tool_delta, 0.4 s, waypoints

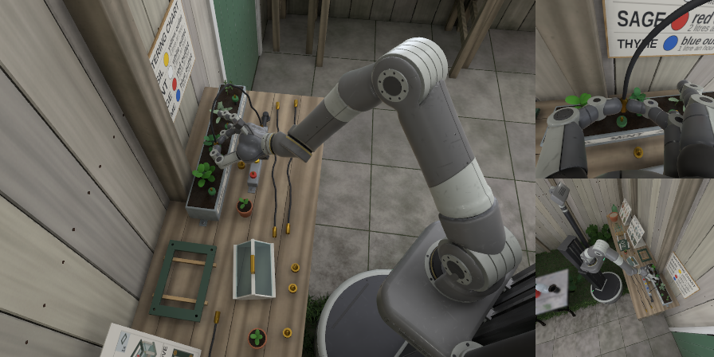R -185 981 686, -87 40 29, 32 0 95, 6, tips 0 -17 158, 30 95 177, 0 12 161, -30 95 176. Base. Camera 1150, -3 87 50, 100 3 0

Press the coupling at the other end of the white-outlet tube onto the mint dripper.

R496500501500503501494t500509495i500497501m500483490r500496501 B500500500
